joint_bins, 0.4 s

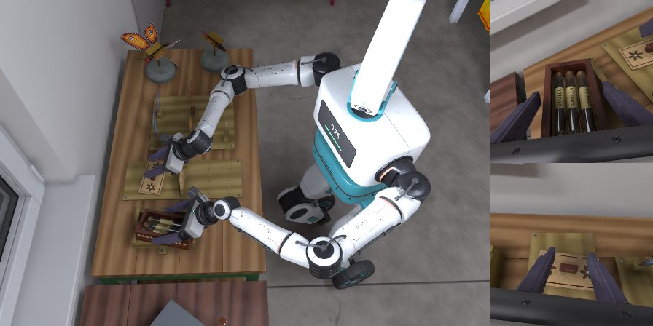R joints 73 29 -74 84 -150 88 79, 678 -240 81, 62 -35 -71, -49 -87 0, 57. L joints 89 19 -101 78 -130 40 43, 698 -13 84, 70 -36 -62, -56 -81 -17, 111. Torso joints 247. Base. Camera 684 591 1317, -21 -50 -84, -93 37 2

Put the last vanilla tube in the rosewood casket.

128 128 128 128 128 128 128 113 127 128 128 127 128 128 128 170 128 128 128 128
